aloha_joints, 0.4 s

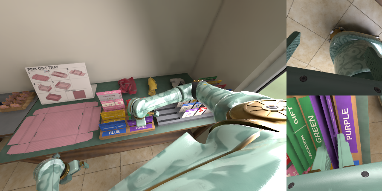R joints 55 42 -84 121 81 -114 48, 362 -177 891, 18 -12 -98, -91 36 -21, 13. L joints 1 5 -1 95 41 -111 38, 346 264 736, 0 0 -100, 0 -100 0, 110. Torso joints 398. Base. Head -32 48. Camera 113 -42 1434, 57 -35 -74, -53 -85 0
[0.014, 0.092, -0.021, 1.657, 0.721, -1.941, 0.660, 1.00, 0.962, 0.727, -1.458, 2.119, 1.412, -1.987, 0.833, 0.11, 0.398, 0.000, 0.000, 0.000, -0.559, 0.837]

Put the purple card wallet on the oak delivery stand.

[0.014, 0.092, -0.021, 1.657, 0.721, -1.941, 0.660, 1.00, 0.951, 0.721, -1.455, 2.093, 1.407, -1.961, 0.807, 0.09, 0.398, 0.000, 0.000, 0.000, -0.558, 0.838]
